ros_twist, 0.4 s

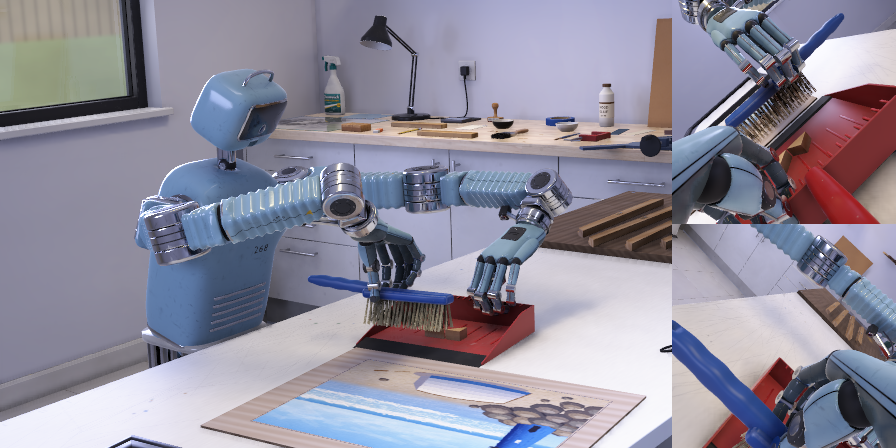R 589 -104 98, 6 -8 -100, -19 98 -9, 33, tips 16 60 129, 25 109 128, 6 109 128, -11 108 123, -28 106 106. L 691 82 39, 0 0 -100, 5 100 0, 0, tips 16 -79 125, 23 -94 126, 6 -93 126, -12 -90 121, -28 -92 106. Camera 1757 -1560 598, -64 74 -20, 76 65 -5

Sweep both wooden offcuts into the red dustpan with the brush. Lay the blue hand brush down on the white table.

right_twist: {linear: {x: -0.095, y: -0.169, z: 0.045}, angular: {x: 0.01, y: -0.01, z: 0.19}}
right_gripper: {position: 0.019}
right_thumb: {thumb_x: 0.000, thumb_y: 0.000, thumb_z: 0.000}
right_index: {index_x: 0.000, index_y: 0.000, index_z: 0.000}
right_middle: {middle_x: 0.000, middle_y: 0.000, middle_z: 0.000}
right_ring: {ring_x: 0.000, ring_y: 0.000, ring_z: 0.000}
right_little: {little_x: 0.000, little_y: 0.000, little_z: 0.000}
left_twist: {linear: {x: 0.000, y: 0.000, z: 0.000}, angular: {x: 0.00, y: 0.00, z: 0.00}}
left_gripper: {position: 0.000}
left_thumb: {thumb_x: 0.000, thumb_y: 0.000, thumb_z: 0.000}
left_index: {index_x: 0.000, index_y: 0.000, index_z: 0.000}
left_middle: {middle_x: 0.000, middle_y: 0.000, middle_z: 0.000}
left_ring: {ring_x: 0.000, ring_y: 0.000, ring_z: 0.000}
left_little: {little_x: 0.000, little_y: 0.000, little_z: 0.000}
